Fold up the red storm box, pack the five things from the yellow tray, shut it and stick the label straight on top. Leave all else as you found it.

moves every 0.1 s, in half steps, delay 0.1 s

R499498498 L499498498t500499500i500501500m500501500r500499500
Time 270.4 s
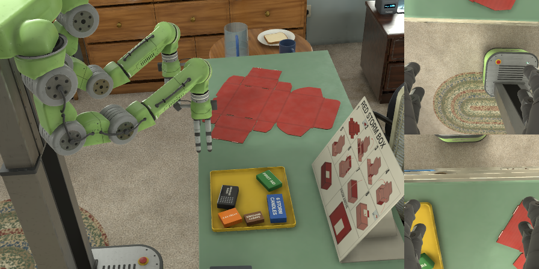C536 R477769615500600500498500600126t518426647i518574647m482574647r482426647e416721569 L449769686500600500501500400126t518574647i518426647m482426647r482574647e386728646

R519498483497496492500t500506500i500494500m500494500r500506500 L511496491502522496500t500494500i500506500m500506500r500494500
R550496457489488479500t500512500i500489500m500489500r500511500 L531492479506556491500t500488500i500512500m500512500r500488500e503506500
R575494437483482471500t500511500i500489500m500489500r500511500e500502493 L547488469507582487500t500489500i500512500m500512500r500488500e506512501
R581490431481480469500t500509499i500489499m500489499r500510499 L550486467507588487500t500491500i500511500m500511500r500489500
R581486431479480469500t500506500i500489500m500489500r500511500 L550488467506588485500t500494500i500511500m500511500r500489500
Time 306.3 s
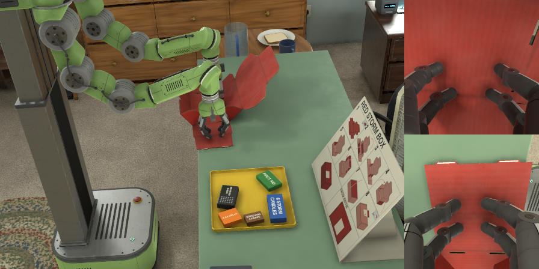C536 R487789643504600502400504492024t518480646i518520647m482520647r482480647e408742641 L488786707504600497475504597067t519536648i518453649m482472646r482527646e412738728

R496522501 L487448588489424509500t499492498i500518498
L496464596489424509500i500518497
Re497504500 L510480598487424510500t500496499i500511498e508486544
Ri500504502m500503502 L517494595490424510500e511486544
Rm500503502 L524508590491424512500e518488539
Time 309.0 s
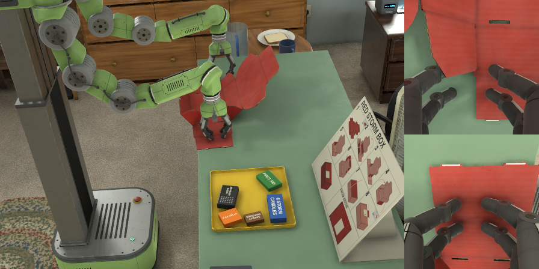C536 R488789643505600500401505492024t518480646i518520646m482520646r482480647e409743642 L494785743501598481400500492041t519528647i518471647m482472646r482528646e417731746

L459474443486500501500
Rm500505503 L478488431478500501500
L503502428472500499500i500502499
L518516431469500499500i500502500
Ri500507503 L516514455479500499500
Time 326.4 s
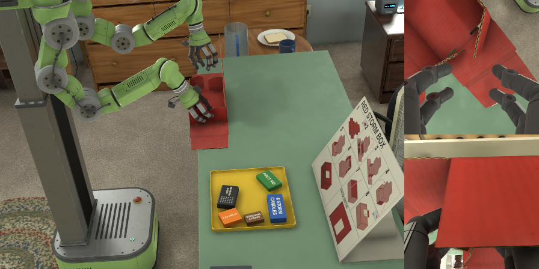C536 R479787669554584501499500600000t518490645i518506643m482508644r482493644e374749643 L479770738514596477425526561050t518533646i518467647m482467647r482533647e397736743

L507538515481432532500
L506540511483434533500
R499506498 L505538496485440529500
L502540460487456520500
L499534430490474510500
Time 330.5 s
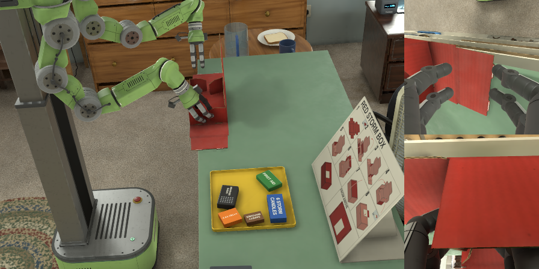C536 R479787669553584501499500600000t519490645i518506643m482507644r482492644e374749643 L470780758501586450500550586050t518533646i518467647m482467647r482533647e401737756

Ri499496498
Ri499496498m499493497r499506498
Ri499496498r499506498
Rm499493497r499506498 L497498500
Rm499493497r499506498
Rr499506498
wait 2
Re503502500 L464516505e470498493
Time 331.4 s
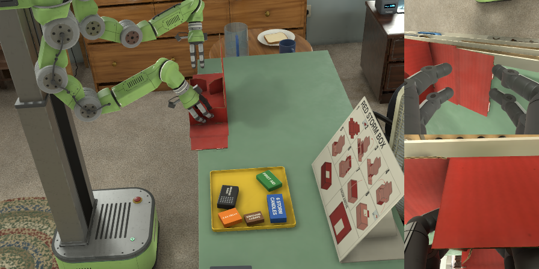C536 R479787669553584501499500600000t519490645i518506643m482507644r482492644e374749643 L470780758501586450499550586050t518533646i518467647m482467647r482533647e401737756

L433534508e445504484
L442552494e450516480
L476556475e474522482
L496540455e485518481
L501508449500502500500e487508480
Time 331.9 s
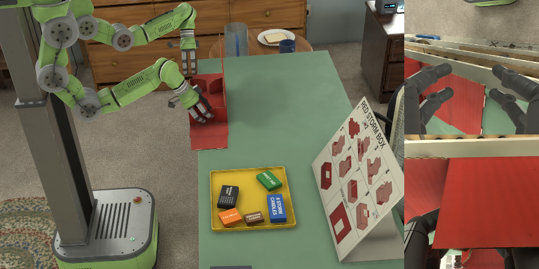C536 R479787669554584501499500600000t519490645i518506643m482507644r482492644e374749643 L461789757501586450499550586050t518533646i518467647m482467647r482533647e392739753

L499462463e493492488
Ri500496499 L499424478494500499500
L500404480492500499500
L498408471488500501500
Rr500507498 L500412457487500503500
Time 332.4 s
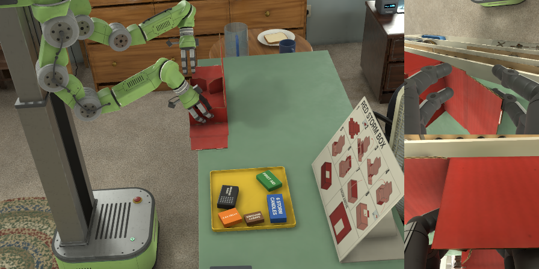C536 R479787669553585501499500600000t519490645i518506643m482507643r482492644e374749643 L461779749501585447500553585050t518533646i518467647m482467647r482534647e390736750

Rt500504498 L501420446485500507500
Rr500508497 L501428436483500508500
L503438428483500508500r500496499
L501452419485500507500
L500464414485500507500
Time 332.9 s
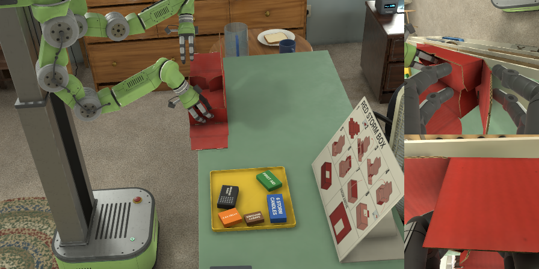C536 R479787669553585501499500600000t519490645i518505643m482507643r482491644e374749643 L461759734498578437497563578050t518533646i518467647m482467647r482535647e391723748

L499478410486500508500r500496500
L500490412486500508500
L501496442r500494500
L505498481494500499500r500492500
L521490524494498492500r500489500
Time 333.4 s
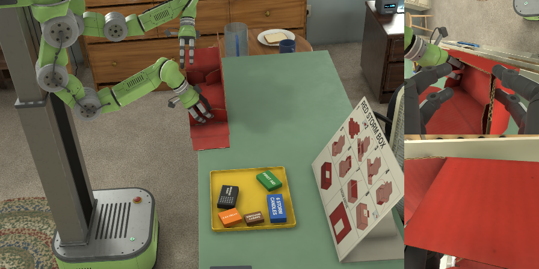C536 R479787668553585501499500600000t519489645i518505643m482506643r482491644e375749643 L461753715494572430492569572050t518533646i518467647m482467647r482539646e391723745

L542484558496494485500r500487500
Ri500498499m500495498r500509496 L555482581498492481500r500488499
L556486590499490478500r500491499
L554490594499488478500
Ri500497499r500508497 L549496594500488477500r500497499
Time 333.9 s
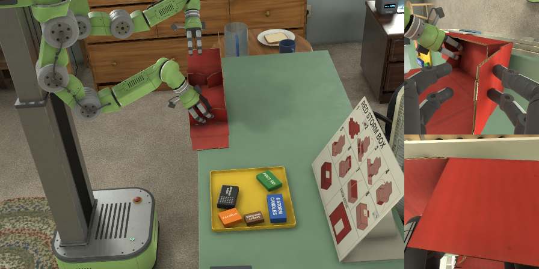C536 R479787668553585501499500600000t519489645i518505643m482507643r482491644e375749643 L472750728505570429497572570050t518533646i518467647m482467647r482529646e397722750

Rt500504499 L548506592503484478500r500501500
L545518592503480478500r500505500
Ri500495498 L542534588506478478500r500506501
L536546583506478478500r500505501
L526562571506478478500
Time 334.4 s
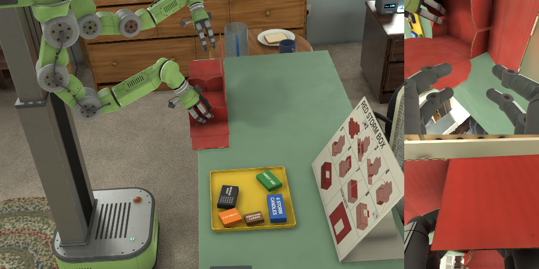C536 R479787669553585501499500600000t519490645i518506643m482507643r482492644e374749643 L484752749525567430500572569050t518533646i518467647m482467647r482529646e401726758

L517576558505480481500
L506590538505486486500r500501500
L500590523
L496564511
hold
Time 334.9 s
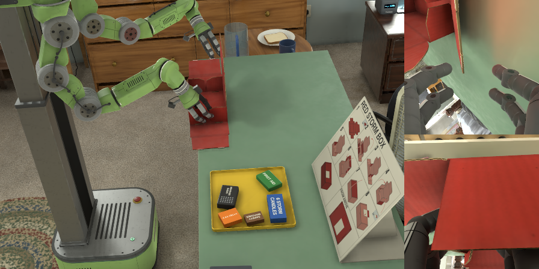C536 R479787669553585501499500600000t519490645i518506643m482507643r482492644e374749643 L490772763544564437500570571050t518533646i518467647m482467647r482533647e398736760

L498502501
hold
L498500504
L497502522
L495508539503498500500
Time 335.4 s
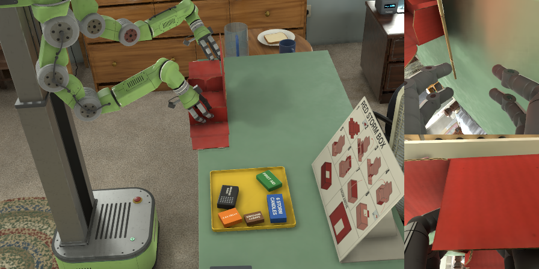C536 R479787669553585501499500600000t518490645i518506643m482507643r482492644e374749643 L490776764545564438500569572050t518533646i518467647m482467647r482533647e397737760

L486526531503496500500
L479540509503494500500
L482532483
L493510465
L500500454
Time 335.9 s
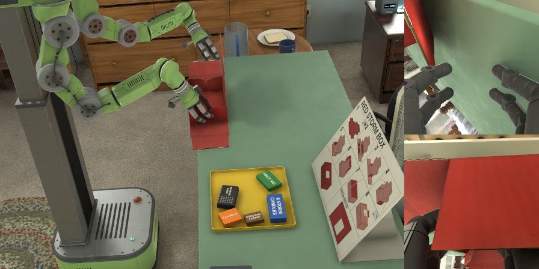C536 R479787669553585501499500600000t518490645i518506643m482507643r482492644e374749643 L487782769546565440498568573050t518533646i518467647m482467647r482533647e395738761

Rt500504498 L501496452
L499476453497500500500
L500450454
L501436452510500500500
L500436444521502501500
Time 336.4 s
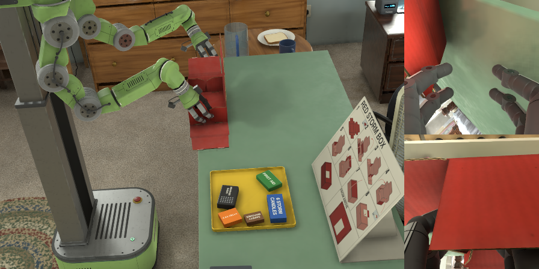C536 R479787669553585501499500600000t518490645i518506643m482507643r482492644e374749643 L487778758547565440497569572050t518533646i518467647m482467647r482533647e392739755

L500440437531502501500
L502448433534500502500i500499500
L502456430536500500500
L501466429536500500500
L501476426538502501500
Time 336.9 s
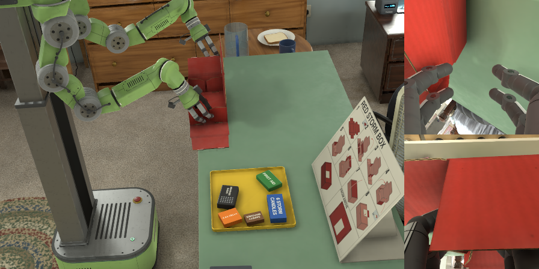C536 R479787669553585501499500600000t518490645i518506643m482507643r482492644e374749643 L488764743546579459497548588049t518533646i518468647m482467647r482533647e388737747

L501486426538500501500
L499494430535500496500i500498500
L499504436533498490500
L499518446529498483500
L499530453529498478500i500495501
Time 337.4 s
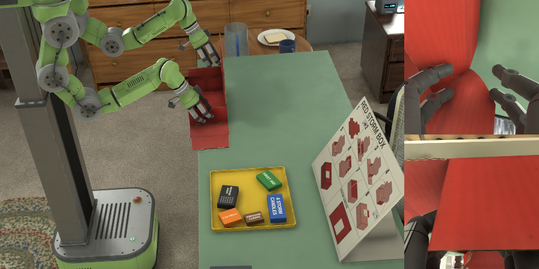C536 R479787669553585501499500600000t518490645i518506643m482507643r482492644e374749643 L488761726548587487497517599047t518533646i518470646m482467647r482533647e387737739

L499542466522498476500i500494501
L499548476515500476500
L497552490509500478500i500493501
L497554500503500480500i500494501
L496556511500500487500i500496501
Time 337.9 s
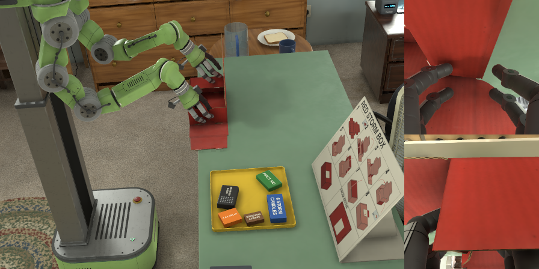C536 R479787668553585501499500600000t518490645i518506643m482507643r482492644e374749643 L489770718564577502497500600050t518533646i518467646m482467647r482533647e378744737

L498552517t500498501i500501501m500502500r500497500
L498538517t500497500i500505500
L499522511t500495499i500510498m500509498r500490498
L498510507t500496499r500492498
L498508504t500494499i500510498m500509498r500491498
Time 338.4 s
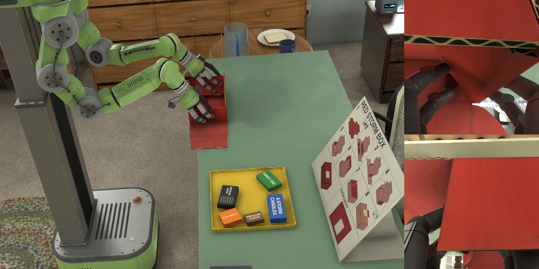C536 R479787669553585501499500600000t518490645i518506643m482507643r482492644e374749643 L489780720569573502497500600049t518530646i518465647m482470646r482529647e372747739

L498506507t500495499i500509499m500506499r500494499
L498506507t500495499i500509499m500505500r500495499
L498506507t500496500i500509499m500505500r500495500
L499506506t500496500i500510499m500506500r500494499
Rt500503499r500506498 L499506506t500495500i500511498m500507499r500492499
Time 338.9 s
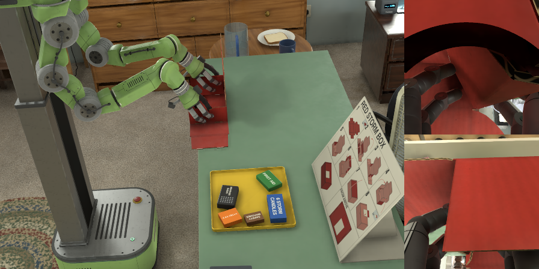C536 R479787669553585501499500600000t518491644i518506643m482508644r482492644e374749643 L489782721568573502497500600034t518523645i518473646m482480645r482520645e372747739

L499504506t500494499i500512497m500508498r500491498
L499504506t500493499i500513497m500508498r500490498
L498504504t500493498i500514496m500509497r500489496
Lt500493498i500515496m500510497r500488496
Lt500493497i500516495m500511496r500486495
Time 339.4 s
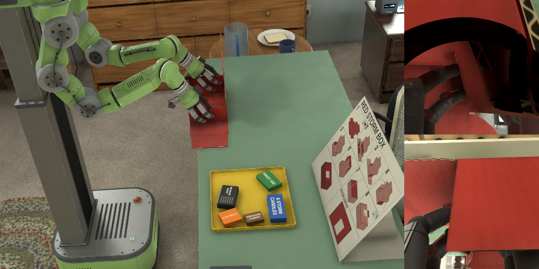C536 R479787669553585501499500600000t518490645i518506643m482507643r482492644e374749643 L489783723569573502497500600022t518516645i518479645m482487644r482516645e372747739

L498504501t500492497i500517494m500512495r500485494
Lt500491497i500518494m500513495r500484494
Ri500494497 L498504501t500490496m500513494r500482493
Li500519493m500515494r500481492
Lt500489496i500521492m500516493r500480492
L498504501t500488495i500522491m500517492r500479491
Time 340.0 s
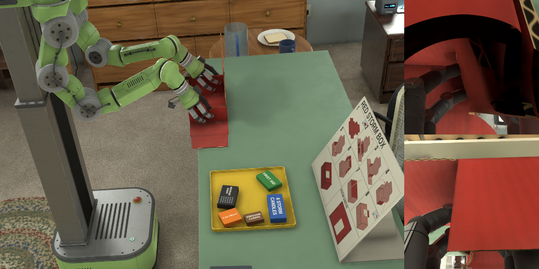C536 R479787669553585501499500600000t518490645i518506643m482507643r482492644e374749643 L489783723569573502497500600019t518515645i518480645m482488644r482515644e371747739

Li500523491m500518492r500478490
Ri500495498 Lt500487494i500525490m500519491r500477489
L498504501t500486494i500526489m500521490r500476489
Li500527488m500522489r500475487
Lt500485493r500474487
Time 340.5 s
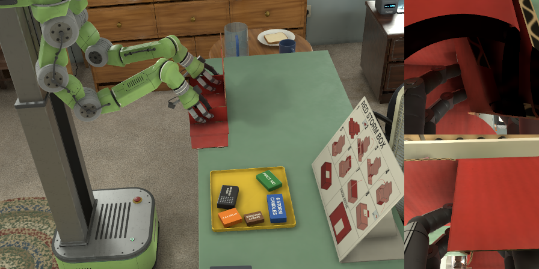C536 R479787669553585501499500600000t518490645i518506643m482507643r482492644e374749643 L489783723569573502497501600018t518515644i518480645m482488644r482514644e371747739

Lt500484492i500528487m500524487r500473486
Lt500483492i500529486m500525487r500472485
hold
L497504500t500483492i500526487m500525487r500471484
Lt500484491i500519490m500525486r500472484
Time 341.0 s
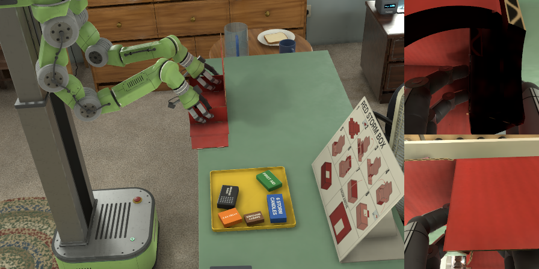C536 R479787669553585501499500600000t518490645i518506643m482507643r482492644e374749643 L489784724569573502497500600004t518511643i518491641m482491642r482511643e371747739

Li500517491
L500510500500502500500t500487493i500514493m500522488r500476487
L501518502499502498500t500492496i500508497m500516493r500482491
L501526504499502498500t500495498i500504499m500512495r500486494
L502534506502502499500t500497499i500501501m500509497r500489496
L502538506502502496500t500498500i500504499m500508498r500491497
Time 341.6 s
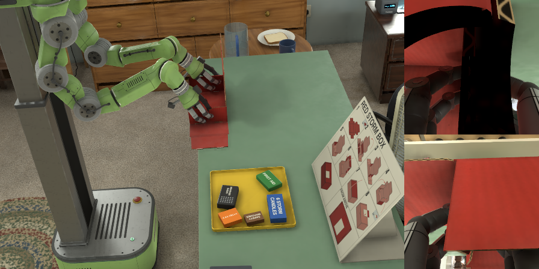C536 R479787669553585501499500600000t518490645i518506643m482507644r482492644e374749643 L489784724571571501498501600004t518511642i518490642m482490642r482510643e371748739

L500532503500502490500t500499500m500507498r500493498
L495526504499500486500t501500500i500503498r500494498
L495532504499500483500i500502499m500506498r500495498
L495534504501500484500t500501500m500505498
R503504500498500501500 L498534504501500489500r500495498
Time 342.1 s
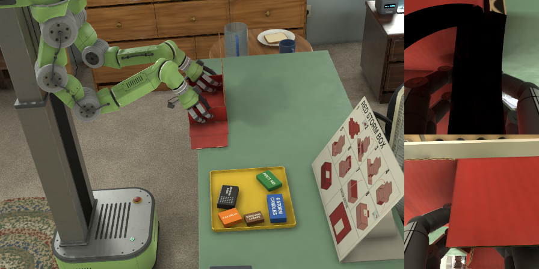C536 R479787668553585501499500600000t518490645i518506643m482507643r482492644e374749643 L489786724575566500499501600007t519511643i518489643m482489644r482511643e368749740

L501530504502500496500i500501499m500504498
L501520504502500503500i500501500r500496499
L504510505500498507500
R501502502i500494497 L502500503500500507500i500501500m500504499
L502496503500500503500t500503501i500498501m500501500r500499500
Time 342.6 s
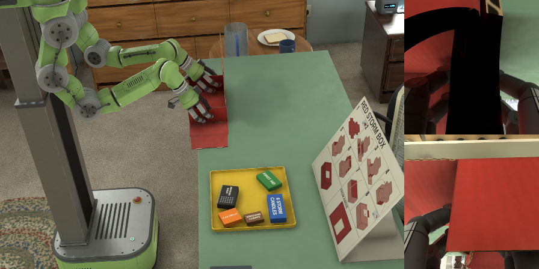C536 R479787668553585500499500600000t518491645i518506643m482507643r482492644e374749643 L489787724570572501499500600008t518512643i518488643m482489643r482511643e370748739

L501496502500500500500t500508502i500493502m500493502r500507502
L500496500t500512503i500488503m500488503r500513503
L500496500500500500500m500487503r500513503
L499496498
L497492500500500503500m500496501
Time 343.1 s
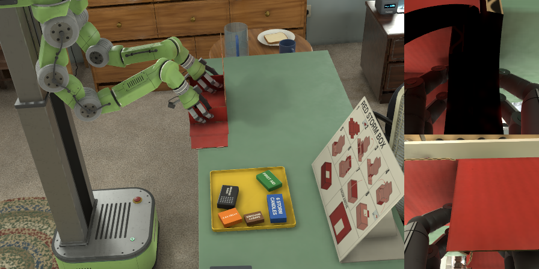C536 R479787669553585500499500600000t518490645i518506643m482507643r482492644e374749643 L490787724568573501499500600029t518523646i518478646m482479646r482521646e372748739

L486470498500500513500m500499500r500502500
L476444498498500524500i500499500
L470432497500500530500
L469436499500500533500
L470442497500500536500
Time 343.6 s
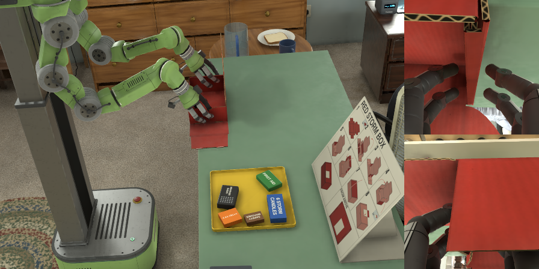C536 R479787669553585500499500600000t518490645i518506643m482507643r482492644e374749643 L486778724557582500499500600033t518525646i518475646m482475647r482525647e376744738

L472448499500500533500
L482464499500500523500
hold
hold
L498500501
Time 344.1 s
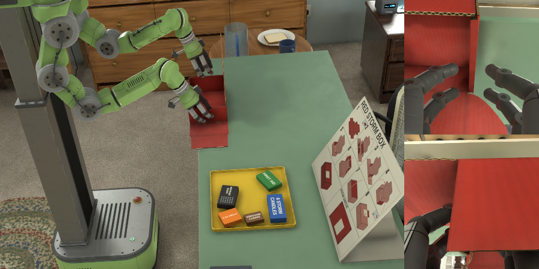C536 R479787669553585500499500600000t518491645i518506643m482507643r482492644e374749643 L480768724539592500499500600033t518525646i518475646m482475647r482525647e385737737

L498498501
hold
L500500487500502507500t500496500i500504500m500504500r500496500
L502504460501502517500t500497500i500505499m500506499r500495499
L505506441501500527500t500499500i500501500m500502500r500499500
L505512438499500531500t500499500i500502500m500503500r500498500
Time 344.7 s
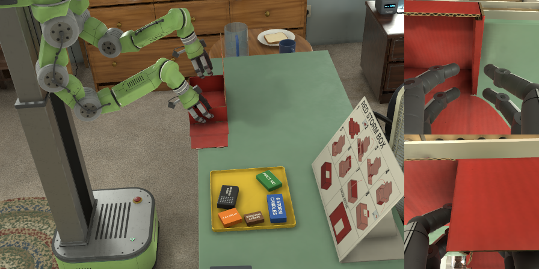C536 R479787669553585500499500600000t518490645i518506643m482507643r482492644e374749643 L480768721533594500499500600028t518522646i518478646m482478647r482523646e388735736

L506524445499502531500t500495499i500507498m500507498r500493498
L503550455500502530500t500499500i500501500m500502500r500498500e556486477
R499500498t500502499i500497499m500496499r500504499 L503572468500500523500m500498500r500501500e542502483
R499498496t500501500i500499500m500499500r500501500e503504500 L501584484500500513500m500496501r500503501e520522493
R499496496t500499500i500501500m500501500r500499500 L499576496498500504500
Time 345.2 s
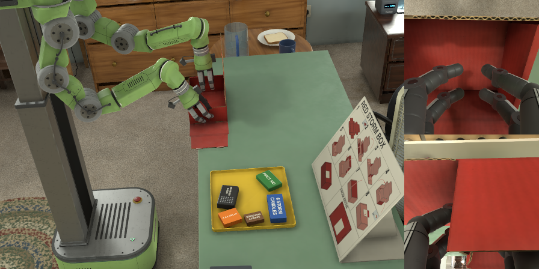C536 R479787669553585500499500600000t518490645i518506643m482508644r482492644e374750643 L481779708508600500500500600023t518520646i518481646m482482646r482519646e403730729

R499492496t500498500i500502500m500502500r500498500 L497560500
R498490494t500498500i500502500m500502500r500498500 L497536502
R499490488t500497500i500503500m500503500r500497500 L496518501
R499492486t500491501i500511501m500510501r500490501 Lt500501501i500499501m500501500
R502492483t500485501i500518502m500516502r500484501 Lt500498500i500504500m500506499r500495499
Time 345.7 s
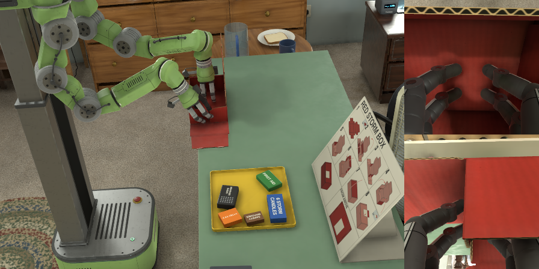C536 R479786667553585500499500600005t518487645i518508644m482510644r482490645e374749643 L481789707506600500500500600025t519521646i518480646m482479646r482521646e404733729

R496474485t500483501i500521503m500519502r500481502 Lt500494499i500509498m500511497r500489497
R482438493t500488501i500516502m500515502r500485501 Lt500492498i500512497m500513496r500487496
R478420497500492503500t500493500 Lm500509497
R485432497497472510500 Lt500495500i500503500m500501500r500499500
R497460487495452516500i500502500m500502500 Lt500504503i500490504m500488504r500512504
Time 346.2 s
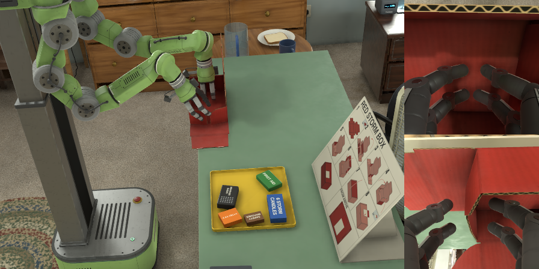C536 R476775664553585502497500600047t518468647i518531646m482531647r482469646e374748643 L481790708505600501500499600012t519518644i518489643m482491643r482509643e404733729

R509480476494436522500 Lt500505503
R514494466494426525500 Lt500506503i500491502m500490502
R514498469495440519500 Li500491502
R506498485497470510500 Lt499505503i500491502
Li500491502
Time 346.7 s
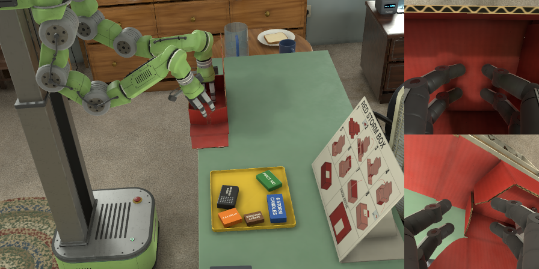C536 R477770659532593519447500585050t518467646i518532646m482533647r482467646e387742642 L481790707505600501500499600020t519520646i518484645m482480646r482520647e405733729

Li500491502
R498500501500500500500 L498500501500500500500i500492502
Li500493502
Lt500505502
Lt500503501i500497501
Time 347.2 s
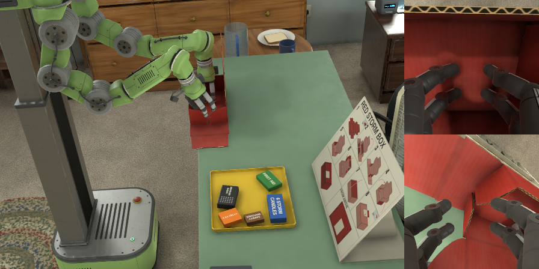C536 R477770658530593520444500583050t518467646i518532646m482533647r482467646e388742642 L482789707504600501500499600030t518522648i518476647m482479646r482521647e405733729

Lt500502500i500498501
R498498501 Li500499501
R502496496498488504500 L497512502499500498500t500501500i500500501
R506496488496470508500 L492522503498500497500i500501501
R509500483496450511500 L492526503
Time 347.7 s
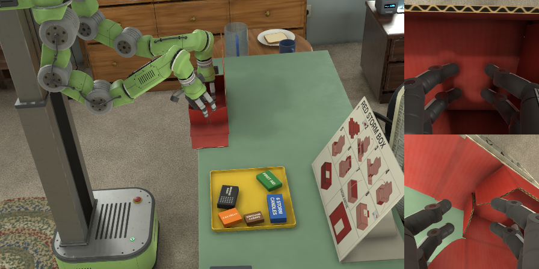C536 R477770658528594521442500581050t518467646i518532646m482533647r482467646e389741642 L482789707505600500500500600032t518523648i518476647m482479646r482521647e405733729

R513504480496434511500 Lt500499500i500502501
R514520479498426504500
R514538482502422496500 Lt500498500i500503501
R508550491506426491500 Lt500497500
R505552506509430488500 Li500504501
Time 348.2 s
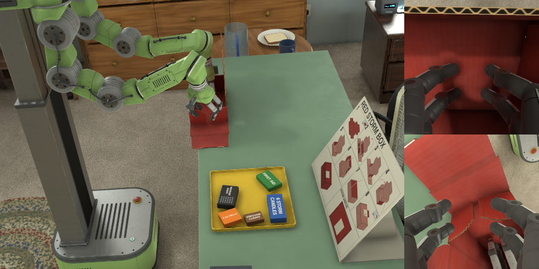C536 R479774653509595529407498537050t518467646i518532646m482533647r482467646e401738639 L482789707506600500500500600031t518524647i518476647m482479646r482521647e404733729

R502544536507450490500 Li500504500
R501532570507472492500 Lt500496499i500505500
R500520586504490495500 Lt500495499
R499512581 Li500506500
R499506571500500500500 Lt500494499
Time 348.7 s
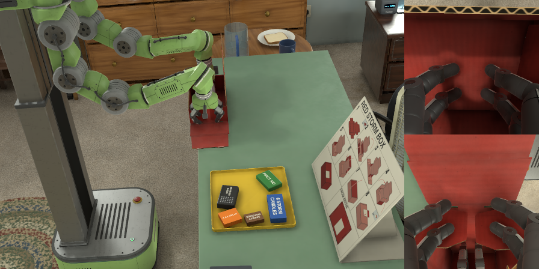C536 R480783662503593537400503500050t518467646i518532646m482533647r482467646e403742641 L482789707506600500500500600031t518524647i518476647m482479646r482521647e405733729

R499506561m500501500 Lt500493499i500506500
R500504540 Li500507500
Rr500499501
R501496484m500502500 Lt500494500i500508500
R500494454
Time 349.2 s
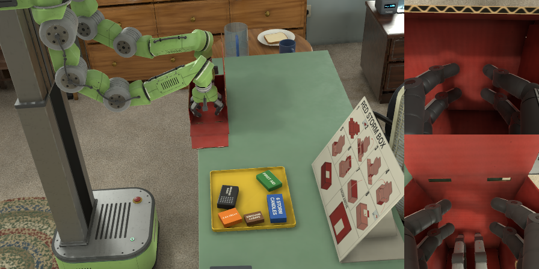C536 R480785677503593537400503500050t518467646i518532646m482532647r482468646e403742645 L482789707506600499500501600028t518521646i518477647m482479646r482521647e404733729

R500492437r500499500 Li500509500
R500490434 Lt501495499
R492476433488514507500 Lt501496499i500510499
R483458435475532517500 Li500510499
R481460436479548521500m500499500
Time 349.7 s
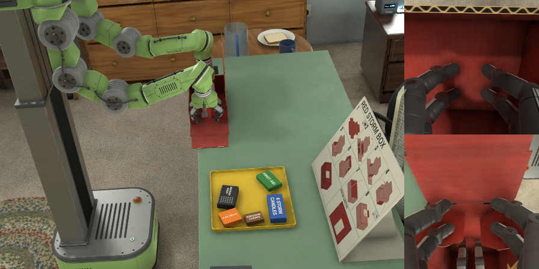C536 R479782662503594535400502503050t518467646i518532646m482534647r482467647e402741641 L482789707506600499500501600025t519519646i518478647m482479646r482521647e404733729

R487476440491558522500m500499500 Lt500498500
R492492440501562522500 Lt500499500i500509499
R495496441506564521500
R494498446509562521500 Lt499500500
R492500450509562521500 Li500509499
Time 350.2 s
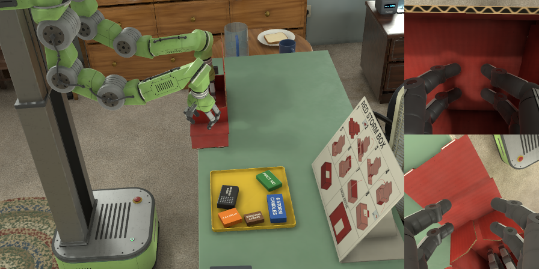C536 R476776645500596529415485550050t518467646i518532646m482533647r482467647e402734637 L482789707506600499500501600024t519519646i518478647m482479646r482521647e404733729

R491502462511560524500e501490479 Lt500501500i500509499
R491504469512560526500
R491510474515560526500
R486512475515560526500 Lt499501501
R485514477516558528500
